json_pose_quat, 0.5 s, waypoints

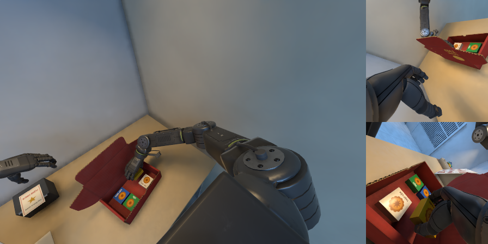R 490 -60 854, 16 14 -98, -35 94 7, 53, tips 13 7 105, 18 73 105, 3 73 106, -11 72 102, -23 69 92. L 602 201 1072, 24 2 -97, -7 100 1, 67, tips 13 1 104, 18 -79 105, 3 -79 105, -11 -80 102, -23 -79 90. Base. Head -42 45. Camera 116 -54 1524, 52 -47 -71, -67 -74 0
{"right": {"position": [0.490, -0.060, 0.854], "rotation": [0.093, -0.172, 0.979, 0.054], "gripper": 0.053, "thumb": [0.013, 0.007, 0.105], "index": [0.018, 0.073, 0.105], "middle": [0.003, 0.073, 0.106], "ring": [-0.011, 0.072, 0.102], "little": [-0.023, 0.069, 0.092]}, "left": {"position": [0.602, 0.201, 1.072], "rotation": [0.122, -0.032, 0.992, 0.007], "gripper": 0.067, "thumb": [0.013, 0.001, 0.104], "index": [0.018, -0.079, 0.105], "middle": [0.003, -0.079, 0.105], "ring": [-0.011, -0.080, 0.102], "little": [-0.023, -0.079, 0.090]}, "base": [0.000, 0.000, 0.000], "head": [-0.732, 0.785]}

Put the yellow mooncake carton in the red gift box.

{"right": {"position": [0.492, -0.061, 0.798], "rotation": [0.097, -0.171, 0.979, 0.051], "gripper": 0.038, "thumb": [0.013, 0.029, 0.102], "index": [0.017, 0.061, 0.104], "middle": [0.003, 0.066, 0.104], "ring": [-0.011, 0.069, 0.102]}, "left": {"gripper": 0.068, "thumb": [0.012, 0.001, 0.104], "ring": [-0.011, -0.079, 0.102], "little": [-0.022, -0.078, 0.090]}}
